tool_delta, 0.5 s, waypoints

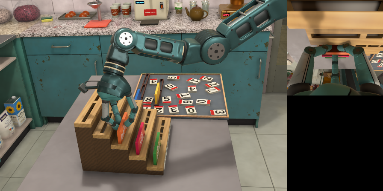R -101 504 808, 8 100 -2, 62 -3 78, 20, tips 0 -19 153, 14 8 151, -17 10 152. Base. Camera 644, -3 46 89, 100 6 0

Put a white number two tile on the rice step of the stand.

R502503481500500501506t500500499i507504502m499500500 B500500500
